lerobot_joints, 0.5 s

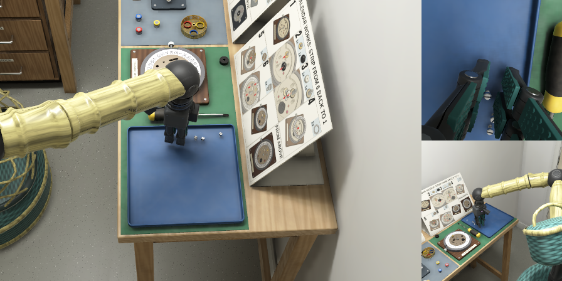R joints 146 57 24 106 -66 -71 -129, 678 -467 41, -2 1 -100, 40 92 0, 17. Torso joints 557. Camera 477 -1299 1396, 18 50 -85, 97 -23 7
{"j1.pos": 145.5, "j2.pos": 57.4, "j3.pos": 24.1, "j4.pos": 105.6, "j5.pos": -66.0, "j6.pos": -70.5, "j7.pos": -128.9, "grip.pos": 15, "t1.pos": 556.8}

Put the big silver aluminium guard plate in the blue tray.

{"j1.pos": 146.9, "j2.pos": 49.9, "j3.pos": 26.3, "j4.pos": 104.6, "j5.pos": -59.3, "j6.pos": -70.7, "j7.pos": -107.2, "grip.pos": 21, "t1.pos": 556.0}
